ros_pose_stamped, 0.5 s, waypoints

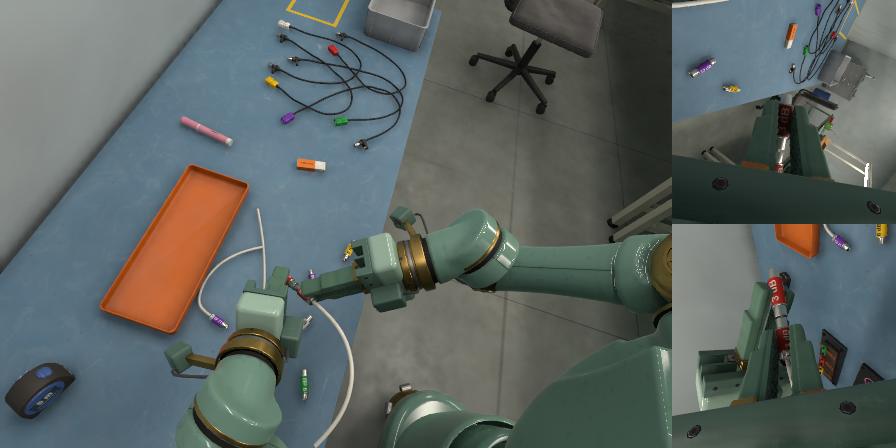R 530 -115 210, 79 36 -50, -49 -13 -86, 11. L 577 -120 190, 7 -87 -49, 16 -47 86, 12. Camera 528 77 706, 1 -52 -86, -95 -28 16
right_pose: {position: {x: 0.5297, y: -0.1152, z: 0.2098}, orientation: {x: -0.707, y: 0.500, z: -0.252, w: 0.433}}
right_gripper: {position: 0.0113}
left_pose: {position: {x: 0.5772, y: -0.1196, z: 0.1901}, orientation: {x: 0.859, y: 0.088, z: -0.011, w: 0.505}}
left_gripper: {position: 0.0116}

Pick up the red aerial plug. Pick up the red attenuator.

right_pose: {position: {x: 0.5327, y: -0.1170, z: 0.2086}, orientation: {x: -0.707, y: 0.500, z: -0.252, w: 0.433}}
right_gripper: {position: 0.0005}
left_pose: {position: {x: 0.5772, y: -0.1195, z: 0.1902}, orientation: {x: 0.859, y: 0.088, z: -0.011, w: 0.505}}
left_gripper: {position: 0.0005}
